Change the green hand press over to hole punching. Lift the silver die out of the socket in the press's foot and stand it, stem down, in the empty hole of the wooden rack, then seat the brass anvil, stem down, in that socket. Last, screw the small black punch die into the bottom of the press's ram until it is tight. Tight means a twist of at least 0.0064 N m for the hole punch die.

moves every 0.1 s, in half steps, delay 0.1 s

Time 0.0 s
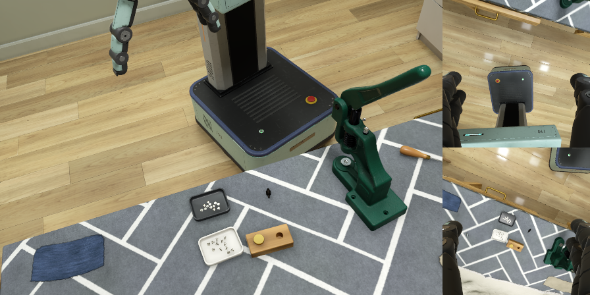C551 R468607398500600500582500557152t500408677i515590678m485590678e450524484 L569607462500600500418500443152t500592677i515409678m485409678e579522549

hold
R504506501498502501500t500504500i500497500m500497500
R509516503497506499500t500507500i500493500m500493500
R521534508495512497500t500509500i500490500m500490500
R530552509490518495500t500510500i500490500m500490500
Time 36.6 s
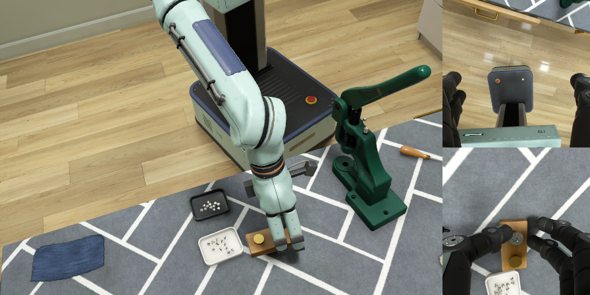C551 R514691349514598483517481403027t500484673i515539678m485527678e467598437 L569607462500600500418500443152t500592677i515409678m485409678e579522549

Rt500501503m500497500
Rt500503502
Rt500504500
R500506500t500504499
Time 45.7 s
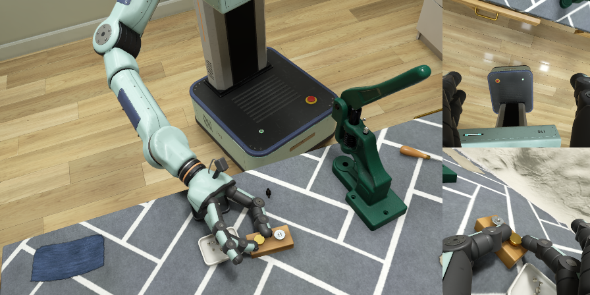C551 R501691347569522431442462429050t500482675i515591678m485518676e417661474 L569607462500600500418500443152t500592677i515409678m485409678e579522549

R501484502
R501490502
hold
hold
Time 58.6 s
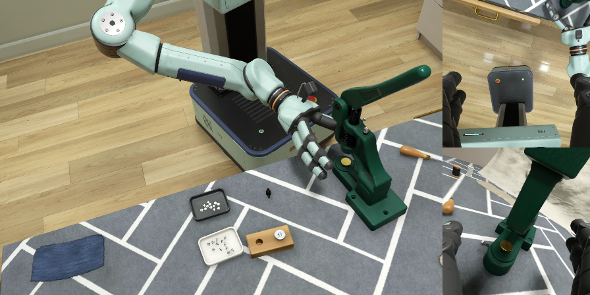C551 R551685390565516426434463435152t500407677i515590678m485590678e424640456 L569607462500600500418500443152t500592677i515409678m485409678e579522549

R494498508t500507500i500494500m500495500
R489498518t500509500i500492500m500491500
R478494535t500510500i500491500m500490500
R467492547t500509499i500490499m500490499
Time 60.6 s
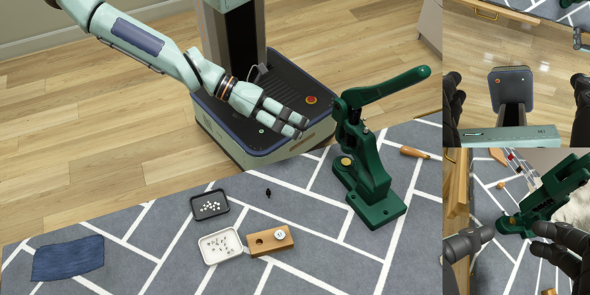C551 R529677402585538462497433426045t500460666i515528660m485528660e401611468 L569607462500600500418500443152t500592677i515409678m485409678e578522549

R487496487492478520500t500509495i500496500m500496500e492564521
R486496488492474521500t500507499i500497500e505534503
R486496488490472522500t500506500e511502488
R487498485490472522500t500505500e519484475
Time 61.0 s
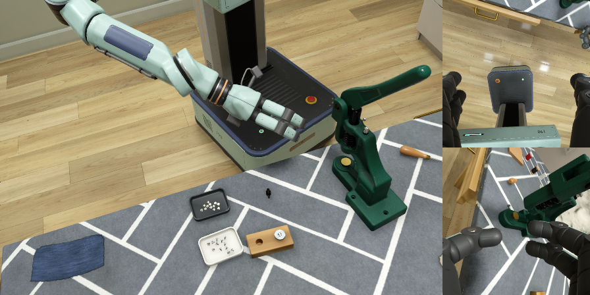C551 R526677400584548474519429432030t500471658i515524660m485524660e399625472 L569607462500600500418500443152t500592677i515409678m485409678e579522549

R487498485490472522500i500499499e522472470
R487498485490472522500t500500501i500501500e522466470
R487500485489472525500t500501500i500500501e529468465
R486502483489472525500i500500501e531462465
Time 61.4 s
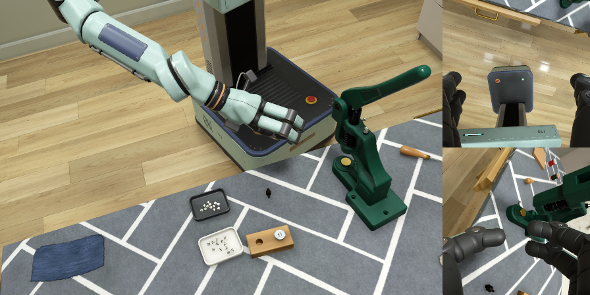C551 R523677397580559487543429444026t500474659i515523660m485523660e403621467 L569607462500600500418500443152t500592677i515409678m485409678e579522549

R489504485489472525500e534462464
R489504485488472523500e535462466
R489504485490472522500
R486506483491472524500
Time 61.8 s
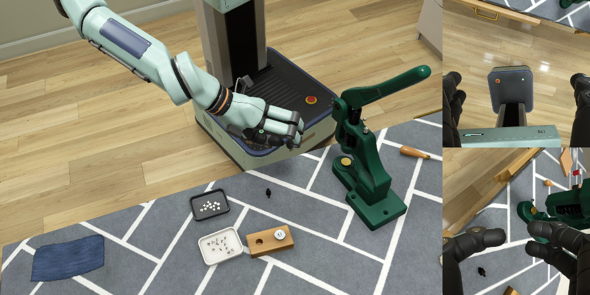C551 R520678394570571497565434461026t500475659i515523660m485523660e410614460 L569607462500600500418500443152t500592677i515409678m485409678e578522549

R488506483489472525500
R488506483489472525500
R489508485489472525500
R489510485491472524500
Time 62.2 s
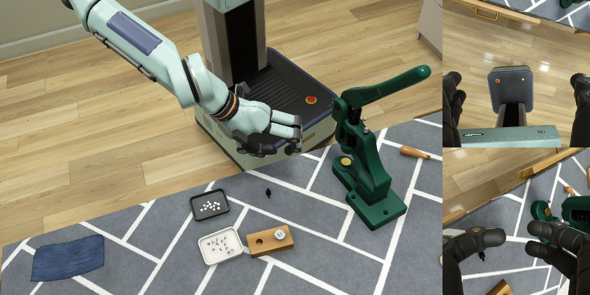C551 R517679390557582504581445481025t500475659i515523660m485523660e418605453 L569607462500600500418500443152t500592677i515409678m485409678e579522549

R488510483490472522500
R488512483488472523500
R489512485489474525500
R491514484489474525500e544482481
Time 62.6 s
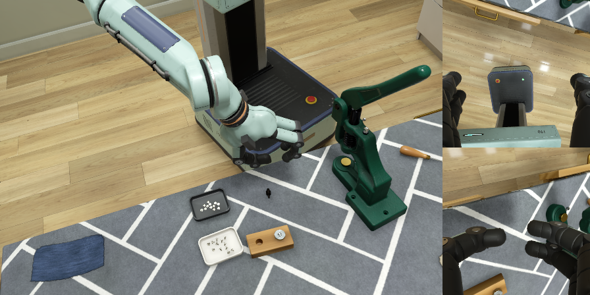C551 R514682387542591508591458503025t500475659i515523660m485523660e428599448 L569607462500600500418500443152t500592677i515409678m485409678e578522549

R491514484489472525500
R491516484489472525500
R490516482488472523500
R490518482488472523500
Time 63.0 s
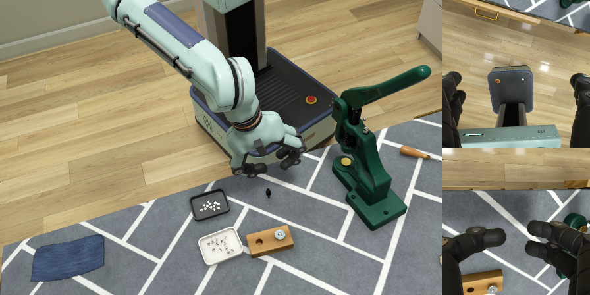C551 R511686384524597507594475524025t500475659i515523660m485523660e438595444 L569607462500600500418500443152t500592677i515409678m485409678e578522549

R491520484489472525500
R491518484490474522500
R491516486492478520500
R493514490492482515500
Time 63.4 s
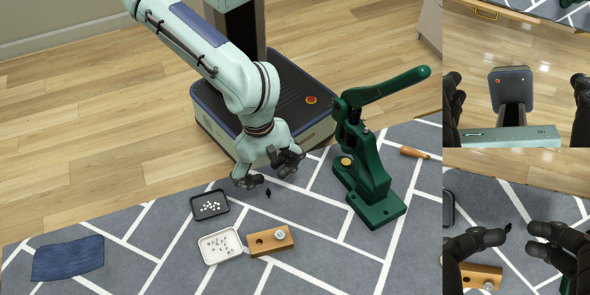C551 R509690380508600503590492544025t500475659i515523660m485523660e447593441 L569607462500600500418500443152t500592677i515409678m485409678e578522549

R496510493494488513500
R499506496496492508500
hold
R500500500
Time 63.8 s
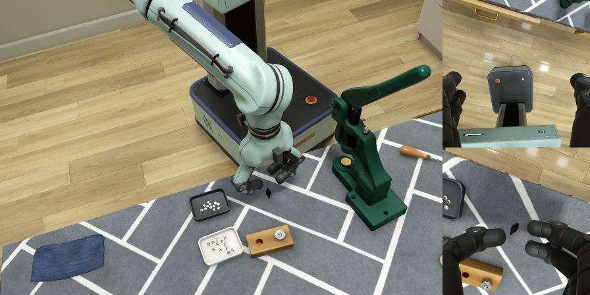C551 R508692378500600500586500551025t500475659i515523660m485523660e451592440 L569607462500600500418500443152t500592677i515409678m485409678e578522549

hold
hold
R500506500t500502500i500498500m500498500
R499512498t500502499i500498499
R497524497t500501500i500498500m500499500e501524496
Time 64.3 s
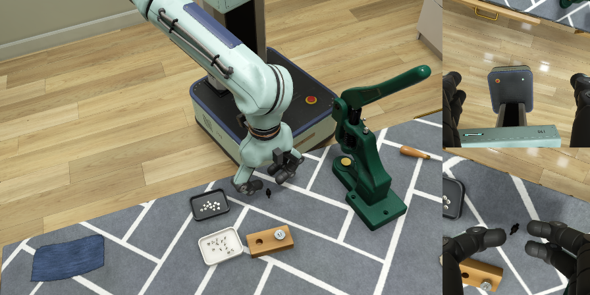C551 R508693378500600500586500551024t500476659i515522660m485522660e451592440 L569607462500600500418500443152t500592677i515409678m485409678e579522549

R499530496i500499500m500499500
R497530497t500503499i500497499m500498499
R497524499t500501500i500499500m500499500
R500518500i500501500
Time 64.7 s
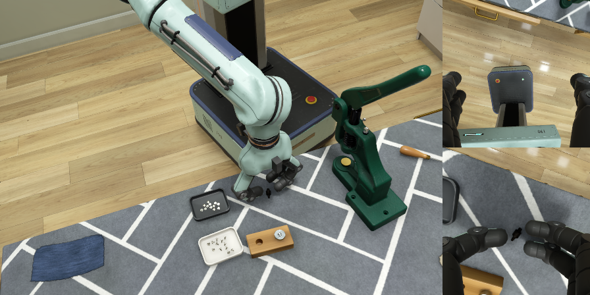C551 R507698378500600500586500551020t500478658i515520660m485521659e452597440 L569607462500600500418500443152t500592677i515409678m485409678e578522549

R500514500
R499508498i500501500
R500506500
hold
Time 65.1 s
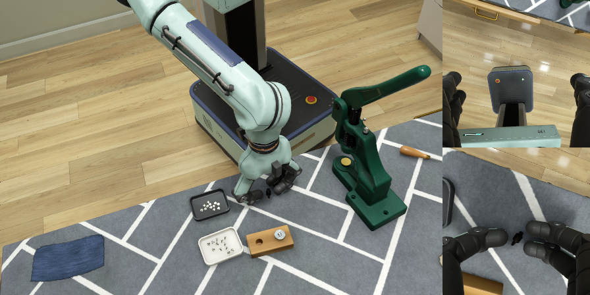C551 R507701377500600500586500551021t500478658i515521660m485521660e452599439 L569607462500600500418500443152t500592677i515409678m485409678e578522549

hold
hold
R500500500
R500504500
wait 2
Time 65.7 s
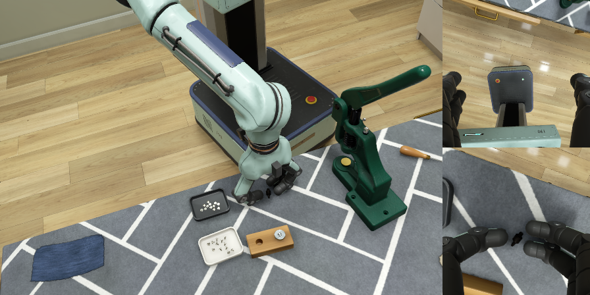C551 R507702377500600500586500551021t500478658i515521660m485521660e452599439 L569607462500600500418500443152t500592677i515409678m485409678e578522549

R500500500
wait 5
Rt500503500i500497500m500497500
Rt500505500i500495500m500495500
hold
Rt500504500i500496500m500495500
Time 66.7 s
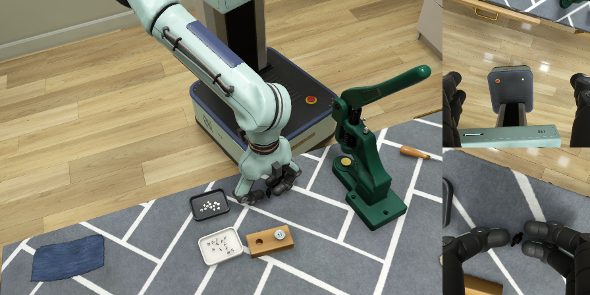C551 R507702377500600500586500551014t500481658i515518660m485518660e452599439 L569607462500600500418500443152t500592677i515409678m485409678e578522549

Ri500496500m500495500
Rt500503500i500496500
Rt500503500i500496500m500495500
Rt500504500i500496500m500495500
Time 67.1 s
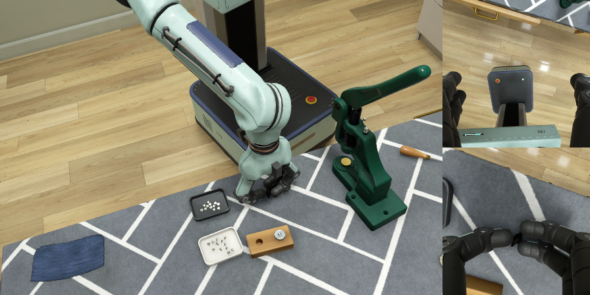C551 R507702377500600500586500551005t500485658i515513660m485512660e452599439 L569607462500600500418500443152t500592677i515409678m485409678e578522549

Rt500504500i500496500m500495500
Rt500499500i500496500m500501500
Rt500500499i500501500m500499499
Rt500503498i500500499m500497498
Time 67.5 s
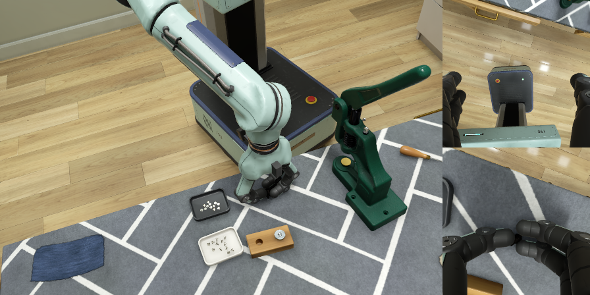C551 R507701377500600500586500551001t500486659i515509660m485511660e452599439 L569607462500600500418500443152t500592677i515409678m485409678e578522549

hold
hold
Ri500499500
hold
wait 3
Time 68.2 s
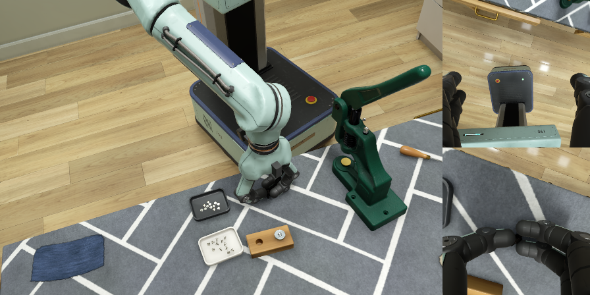C551 R507702377500600500586500551000t500487658i515509659m485510660e452599439 L569607462500600500418500443152t500592677i515409678m485409678e578522549

hold
R500498500m500496499
R500494500
R500484500
R501476502
R500466500
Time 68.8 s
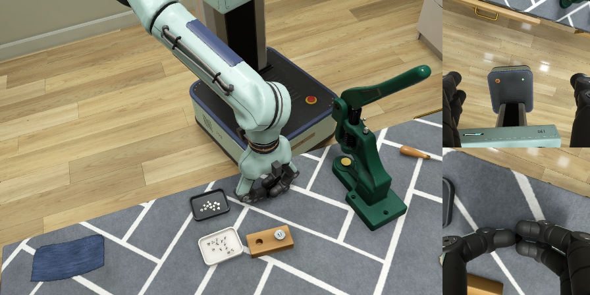C551 R507700377500600500586500551000t500487658i515509659m485510661e452597440 L569607462500600500418500443152t500592677i515409678m485409678e578522549

R500460500
R500466500
R500476500502500499500
R502488499
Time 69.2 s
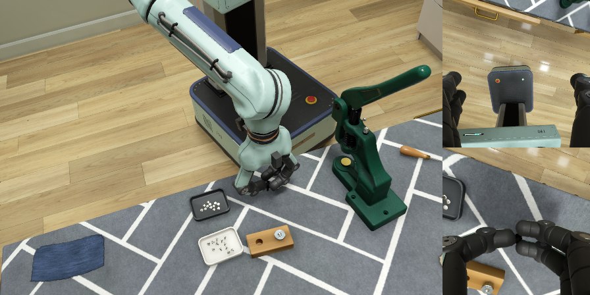C551 R507693377500600499586500551000t500487658i515509659m485510661e451593440 L569607462500600500418500443152t500592677i515409678m485409678e578522549

hold
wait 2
R498500501i500499502m500496498
Ri500508504
Ri500508504
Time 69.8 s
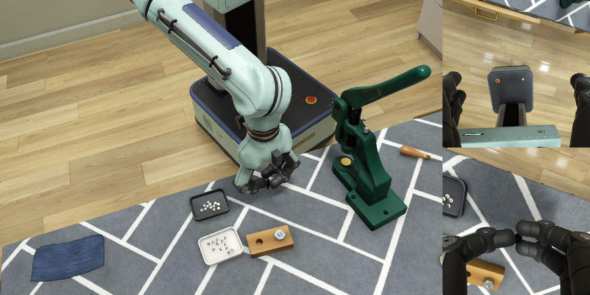C551 R507692377500600500586500551000t500487658i515508660m485510661e452592440 L569607462500600500418500443152t500592677i515409678m485409678e578522549

Ri500508504
Ri500509504
Ri500509504
Ri500509503
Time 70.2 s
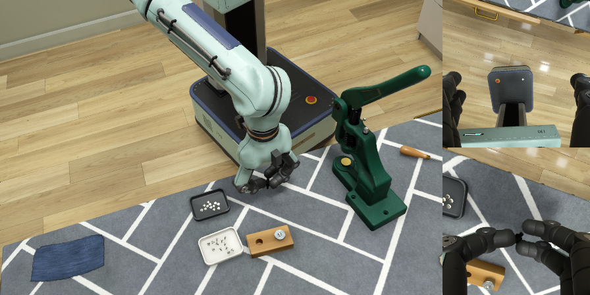C551 R507692377500600500586500551004t500487658i515518665m485510661e452592440 L569607462500600500418500443152t500592677i515409678m485409678e578522549

Ri500509503
Ri500509503
Ri500509503
Ri500510502
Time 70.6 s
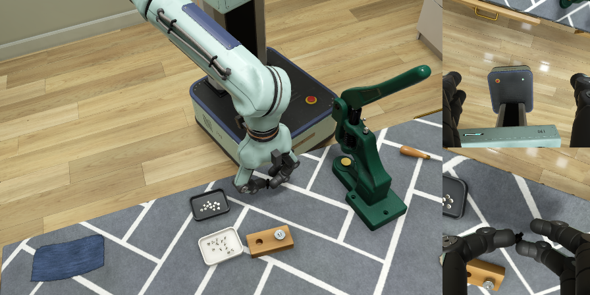C551 R507692377500600500586500551010t500487658i515529669m485510661e452592440 L569607462500600500418500443152t500592677i515409678m485409678e578522549

hold
hold
Ri500512502
Ri500512502e504492501
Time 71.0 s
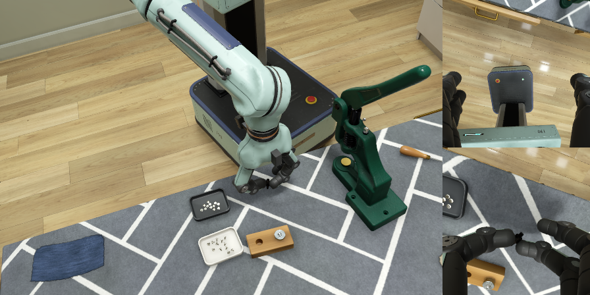C551 R507692377500600500586500551015t500487658i515539671m485510661e452592440 L569607462500600500418500443152t500592677i515409678m485409678e578522549

Ri500512501e511482501
Ri500513500
R503498501499502498500i500513500e507482502
R503498503501506496500i500511500e503486501
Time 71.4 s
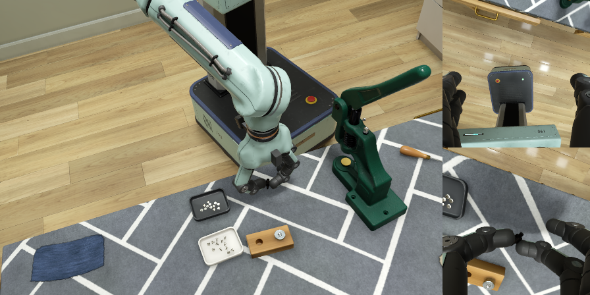C551 R507691377500600500586500551022t500487658i515553673m485510661e453590440 L569607462500600500418500443152t500592677i515409678m485409678e578522549

R504494505501510491500
R504492507501514485500
R507490508503520478500
R509490510505524475500
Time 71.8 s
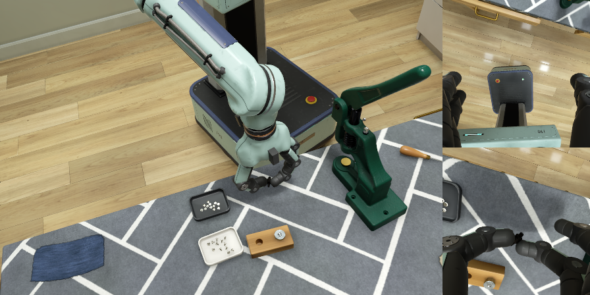C551 R508691378507600501589494545028t500486659i515564673m485510660e451588441 L569607462500600500418500443152t500592677i515409678m485409678e579522549

R511490513506524473500
R511490513504526473500
R511490513503526472500
R511490513505526471500
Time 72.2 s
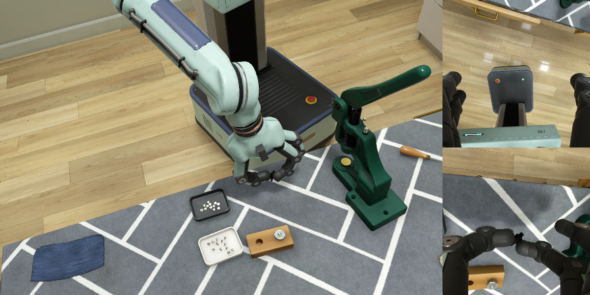C551 R511689381525597501593476528028t500486659i515564673m485510660e440590444 L569607462500600500418500443152t500592677i515409678m485409678e579522549

R511490513505526471500
R511490513504526473500
R511492513504526473500
R511494515505526471500
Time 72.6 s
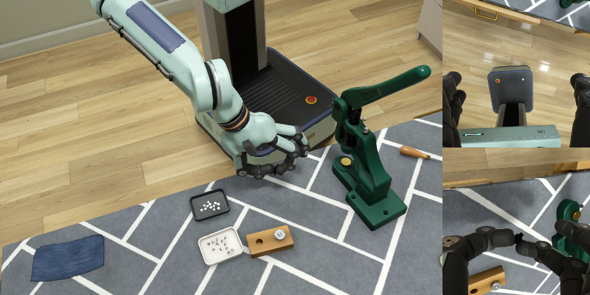C551 R513686383543590497590457509028t500486659i515564673m485510660e429593448 L569607462500600500418500443152t500592677i515409678m485409678e579522549

R511494515505526471500
R511494513503526472500
R513494513503526472500
R513496515505526471500
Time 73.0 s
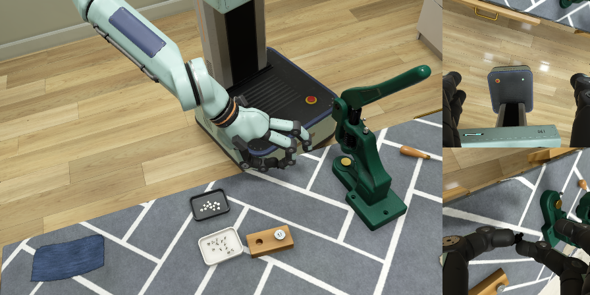C551 R516685386559580490580440491028t500486659i515564673m485510660e418598454 L569607462500600500418500443152t500592677i515409678m485409678e579522549

R511498515504524473500e455542531
R511498515504524473500
R514498517503526472500
R514498517505526471500
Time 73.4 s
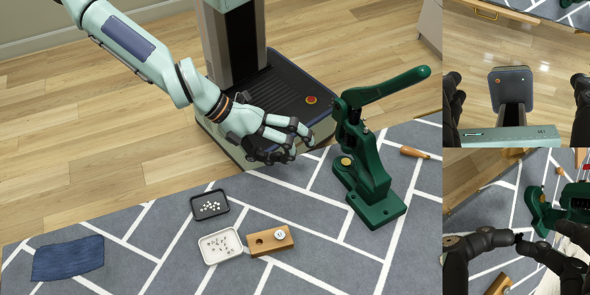C551 R519684389571568481563427476028t500486659i515564673m485510660e410606460 L569607462500600500418500443152t500592677i515409678m485409678e579522549

R513498515504526473500
R513498515504526473500
R514498517503526472500
R514500517503526472500
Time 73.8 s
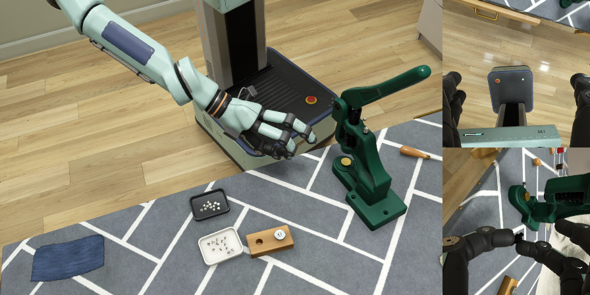C551 R522683391578554468542417463028t500486659i515564673m485510660e404610465 L569607462500600500418500443152t500592677i515409678m485409678e579522549

R515500514504526473500
R515500514504526473500
R515502514504526473500
R516502516503526472500e507528496
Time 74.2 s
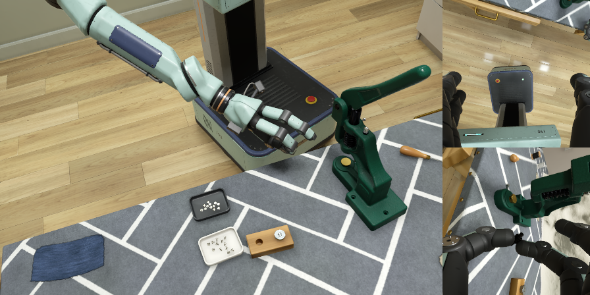C551 R525682394580539454517413454028t500486659i515564673m485510660e404610465 L569607462500600500418500443152t500592677i515409678m485409678e578522549

R516502516503526472500
R515502514504526473500
R515502514504526473500
R516504516504526473500
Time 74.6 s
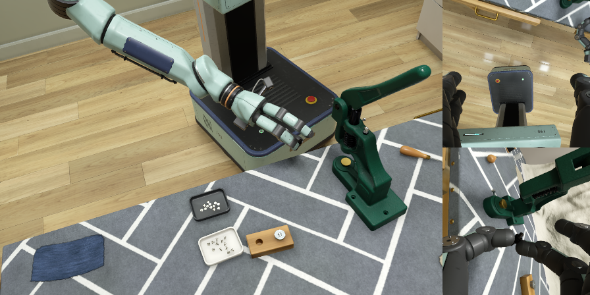C551 R528682397576525440490414450028t500486659i515564673m485510660e404618465 L569607462500600500418500443152t500592677i515409678m485409678e578522549

R516506516504526473500
R516504516504526473500
R517504513504528473500
R517504513504528473500
